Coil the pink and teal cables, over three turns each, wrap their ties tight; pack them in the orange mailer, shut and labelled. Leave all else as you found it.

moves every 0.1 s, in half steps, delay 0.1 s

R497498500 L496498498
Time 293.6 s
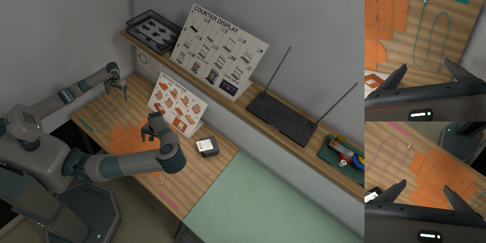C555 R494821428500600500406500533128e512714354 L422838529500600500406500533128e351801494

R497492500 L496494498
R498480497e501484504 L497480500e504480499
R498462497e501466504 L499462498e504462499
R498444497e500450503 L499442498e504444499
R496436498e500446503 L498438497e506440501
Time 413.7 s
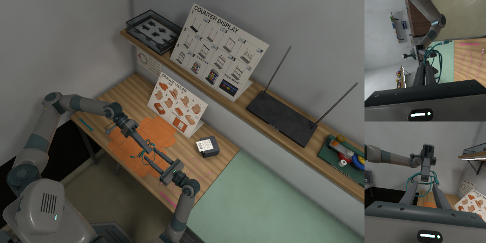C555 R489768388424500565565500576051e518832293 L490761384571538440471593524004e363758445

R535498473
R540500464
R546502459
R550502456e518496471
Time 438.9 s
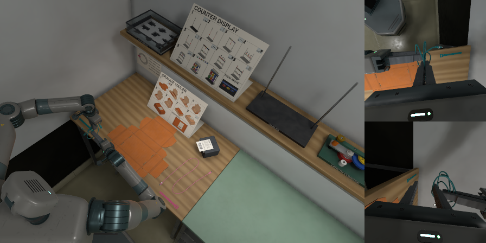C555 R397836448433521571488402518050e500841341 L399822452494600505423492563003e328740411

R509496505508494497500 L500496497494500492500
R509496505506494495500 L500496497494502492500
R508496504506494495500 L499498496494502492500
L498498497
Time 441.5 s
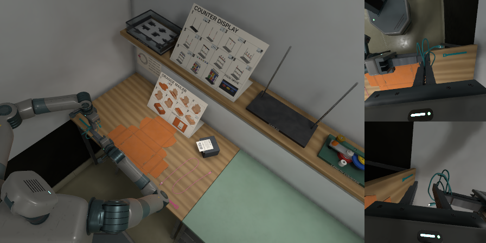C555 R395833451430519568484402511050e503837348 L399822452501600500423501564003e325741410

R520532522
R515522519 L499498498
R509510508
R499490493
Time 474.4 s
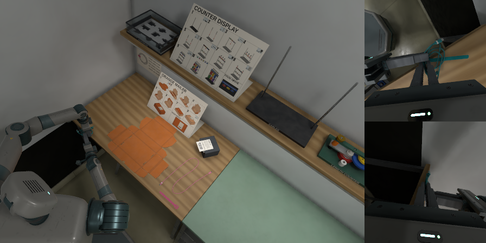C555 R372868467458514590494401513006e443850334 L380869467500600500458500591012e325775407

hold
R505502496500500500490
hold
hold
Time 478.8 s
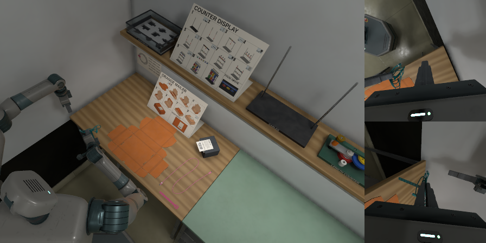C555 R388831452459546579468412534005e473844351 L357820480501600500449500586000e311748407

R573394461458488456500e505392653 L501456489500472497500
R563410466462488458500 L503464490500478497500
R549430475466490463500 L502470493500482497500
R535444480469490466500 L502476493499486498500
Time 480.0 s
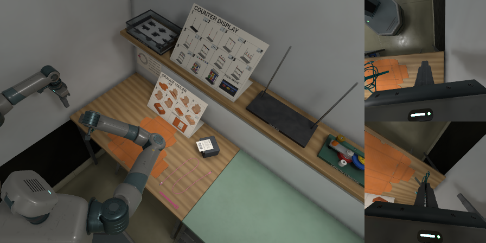C555 R405800443480589542404473511005e493778403 L358803477505600500419504559000e307739406

R493472511509408460500 L501456489499472498500
R493474511510408461500 L503456490499472498500
R495478509512408460500 L503454490499472498500
R497480510512408460500 L503454490500474497500e504472499
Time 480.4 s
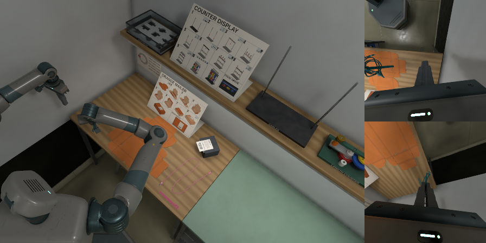C555 R404796445481591536410498457005e495764406 L358795475506600501411505544000e306736405

R498484507512408460500 L504456489500474497500
R499486506514410459500 L504456489500472497500
R501490504519412460500 L504456489500472497500
R502492503532418463500 L501456489498472497500
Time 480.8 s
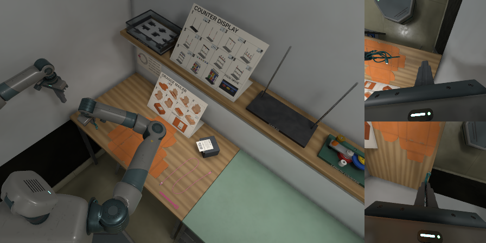C555 R403794446485593533447520418005e493756407 L359788474507600502405506529000e304731404

R502492503548424468500 L501454489498472497500
R503490500560428473500 L503456490500472497500
R502488496567430476500 L504456489500472497500
R501486494571436480500e564528475 L504456489500472497500
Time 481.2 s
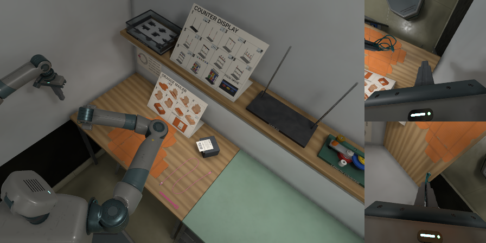C555 R404793448484584552494551414005e496752407 L359781473508600503401508513000e304727403

R499486496574446488500 L504454489499474498500
R499488498576462499500 L513454487499476498500
R499488498574480513500 L534454481499480498500
R499486498571492523500 L551452478499482498500
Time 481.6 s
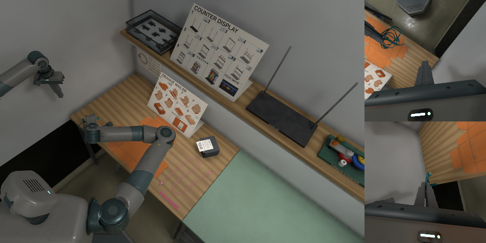C555 R403791447470557576520582447005e507758402 L360773471509600504400509497000e303723402

R499486496568498528500 L563456474499484498500
R499486496568500528500 L566460471499484498500
R501490494565500528500e513616452 L569466469499482498500e541472506
R501492494549500520500e509582463 L577474463497480500500
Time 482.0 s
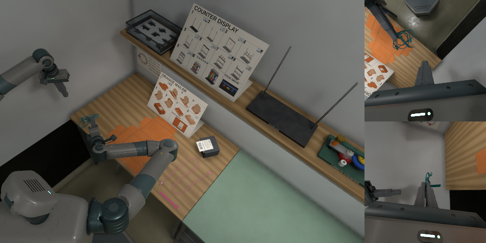C555 R403789447463518591507598483005e512777395 L370766467510599504401510487000e308719402

R501494494527500512500e504544479 L587486452497478500500
L591500441497476500500
L587514432499476498500
R499498498501500502500 L579526426499478498500
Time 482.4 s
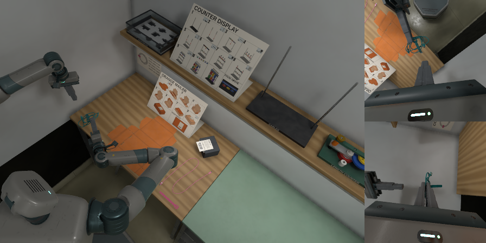C555 R404788447462500593500600500005e513788390 L385764459509600504404509473000e314715403

L571534425498480497500
L549528442499486498500
L525516468499492498500
hold
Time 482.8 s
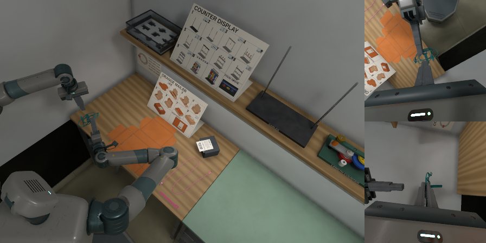C555 R404788447462500593500600500005e513788390 L396769448509599504408510463000e317715404

hold
hold
hold
hold
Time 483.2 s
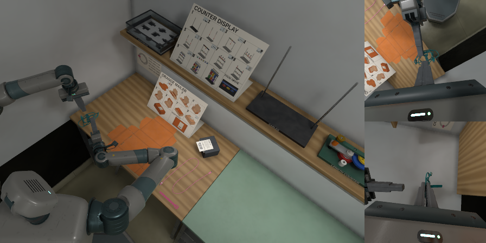C555 R404788447462500593500600500005e513788390 L397770447509599504408510462000e317716404

hold
R498496497 L496498498
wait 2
R498498497
hold
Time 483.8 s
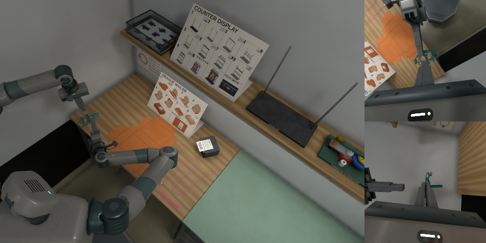C555 R403788447462500593500600500005e513788390 L396770447509599504408510462000e317716404

hold
L496498508501534502540
L492500516502566503540
L490504523504592505540e519520511
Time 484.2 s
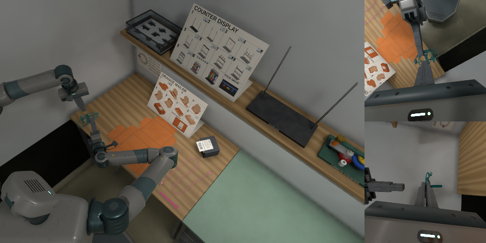C555 R403788446462500593500600500005e513788390 L396769448509599504406510466013e317716404

L490508523505598506515e521518511
L490512520505598506500e520518510
L492514516505598506500
L494518515506600505500
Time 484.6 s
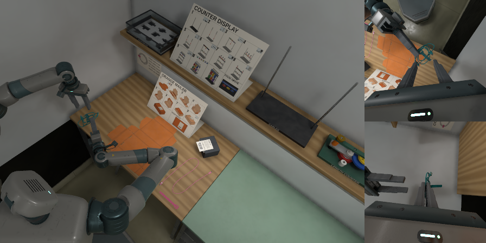C555 R403788447462500593500600500005e513788390 L395771452508600501403507521055e320719405

L494522512506600505500
L495526509505600506500
L496530508505596506500e513522507
L498548504504574505500
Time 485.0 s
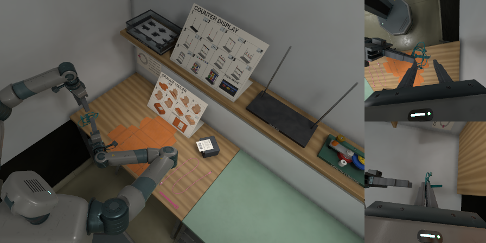C555 R403788447462500593500600500005e513788390 L394775455505600500431503572055e322723407

L498560501504550502500
L499550498503526500500
hold
hold
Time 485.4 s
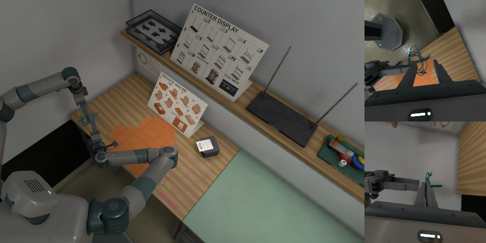C555 R403788447462500593500600500005e513788390 L394784456503600501461501592055e322729408

hold
L500498497
hold
hold
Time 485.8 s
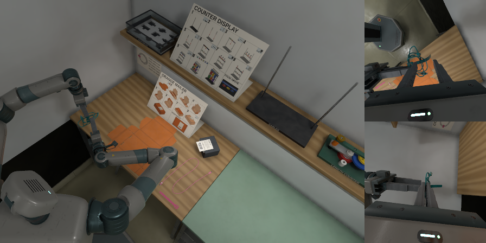C555 R403788446462500593500600500005e513788390 L394785456503600501462500593055e321729408

hold
L500500497
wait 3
L492498506500500500519
L487502513
